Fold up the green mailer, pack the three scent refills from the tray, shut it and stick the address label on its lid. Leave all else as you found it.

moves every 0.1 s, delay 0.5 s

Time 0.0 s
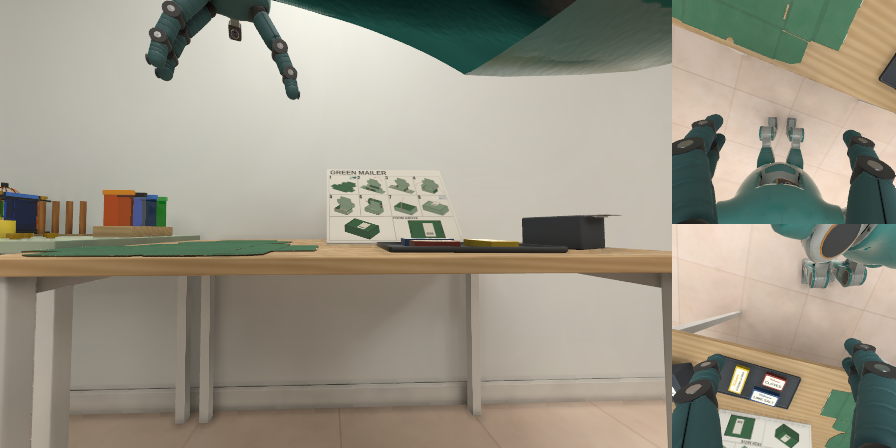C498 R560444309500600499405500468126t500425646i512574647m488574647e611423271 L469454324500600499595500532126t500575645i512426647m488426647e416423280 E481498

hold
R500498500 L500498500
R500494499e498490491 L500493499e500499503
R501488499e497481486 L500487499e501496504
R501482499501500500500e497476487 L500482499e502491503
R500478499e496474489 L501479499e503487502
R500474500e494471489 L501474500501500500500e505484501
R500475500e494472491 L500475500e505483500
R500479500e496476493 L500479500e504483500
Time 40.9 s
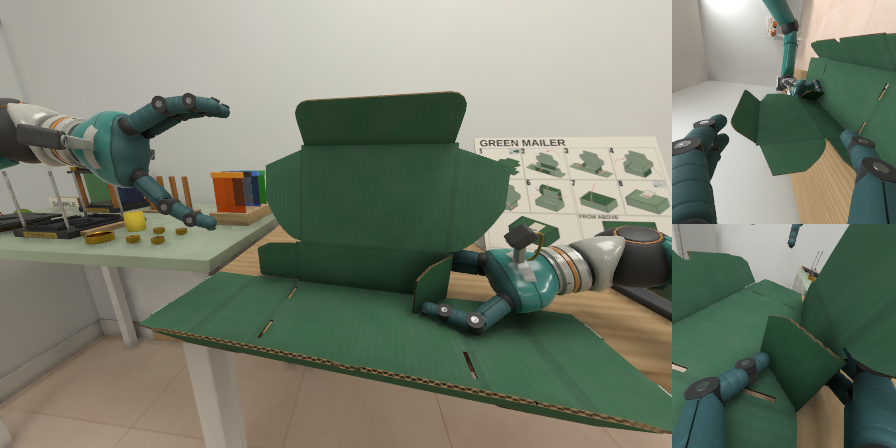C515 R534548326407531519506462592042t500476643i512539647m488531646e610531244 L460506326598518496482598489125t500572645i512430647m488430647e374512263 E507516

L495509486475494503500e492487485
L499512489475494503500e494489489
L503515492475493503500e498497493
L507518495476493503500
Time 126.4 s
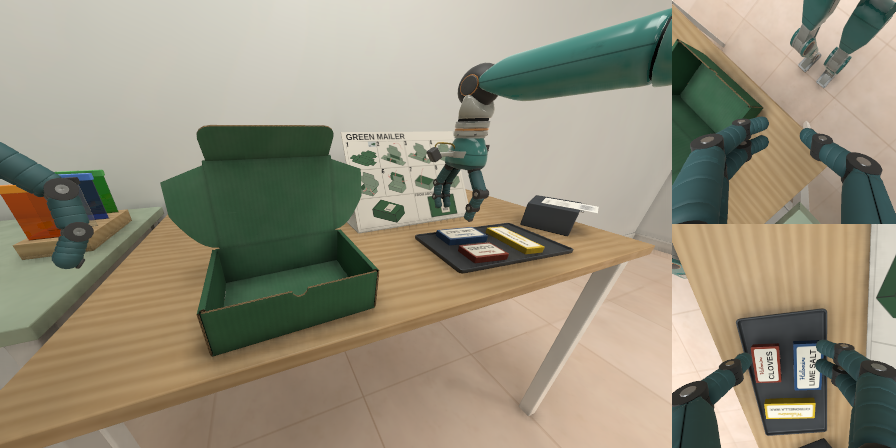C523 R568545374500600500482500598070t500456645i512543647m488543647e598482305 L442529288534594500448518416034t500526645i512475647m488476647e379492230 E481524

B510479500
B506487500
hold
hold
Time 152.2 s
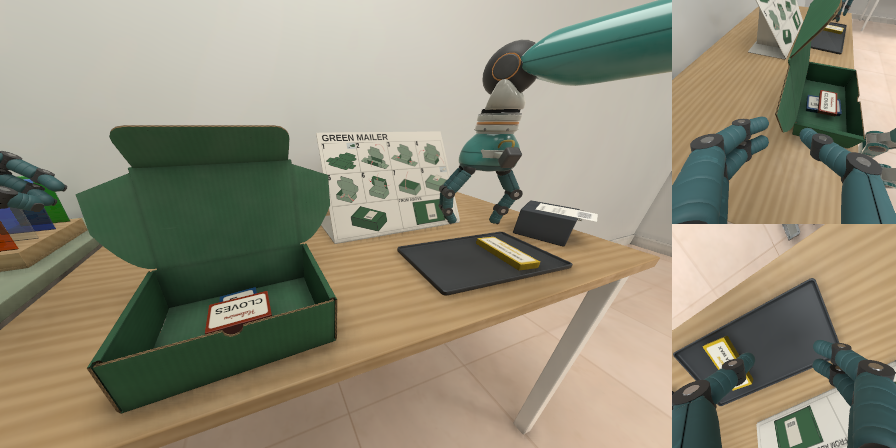C523 R569543356499600501401498513064t500459645i512540647m488540647e614478295 L410524320563565541554501416034t500526645i512475647m488475647e377498223 E481524

R510500504
hold
hold
hold
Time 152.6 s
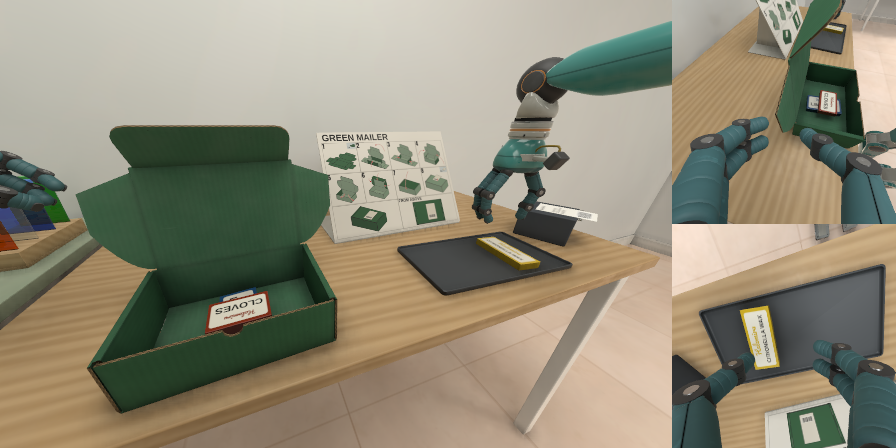C523 R591546365499600500401499489064t500459645i512540647m488540647e614479294 L410524320563565542554501416034t500526645i512475647m488475647e377498223 E481524

hold
R499509500
R498525499
R497537498
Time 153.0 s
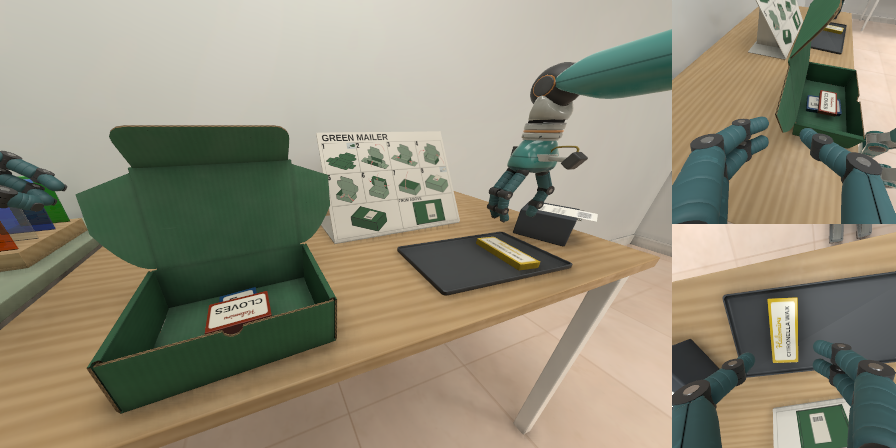C523 R599546368500600500402500481064t500459645i512540647m488540647e613480295 L410524320563565542554501416034t500526645i512475647m488475647e377498223 E481524

R498539498
R498535499
R499527499
R500518500500501500500t500502500i500498500m500498500
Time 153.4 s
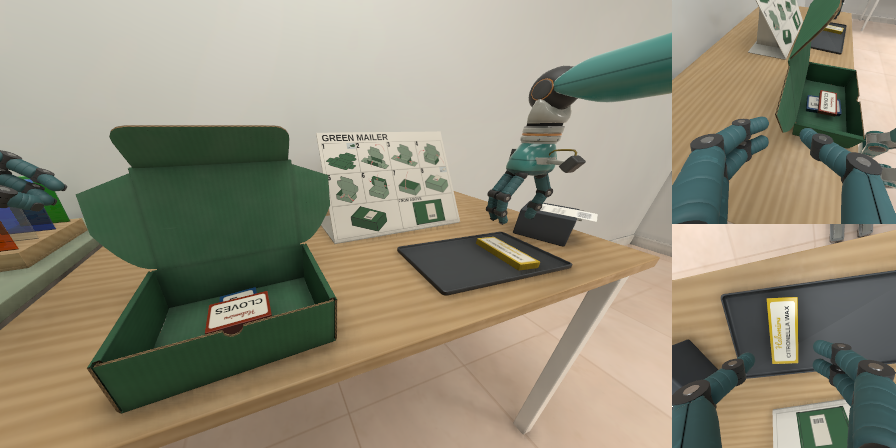C523 R598549368500600500402500481064t500459645i512540647m488540647e613480295 L410524320563565542554501416034t500526645i512475647m488475647e377498223 E481524

R500513500t500506500i500496500m500496500
R500508500t500502500i500499500m500499500
R500505500t500505500i500496500m500496500
R501504500t500499500i500499500m500499500
